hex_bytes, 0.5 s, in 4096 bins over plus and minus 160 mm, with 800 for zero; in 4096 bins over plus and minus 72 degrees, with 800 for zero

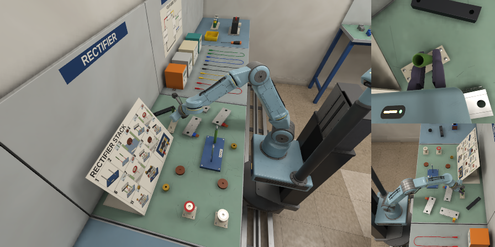R -88 739 780, -60 68 41, 57 0 82, 13. Base. Camera 1684, -2 73 69, 100 3 0

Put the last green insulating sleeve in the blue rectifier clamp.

9B37E5611800800800FFF800800800
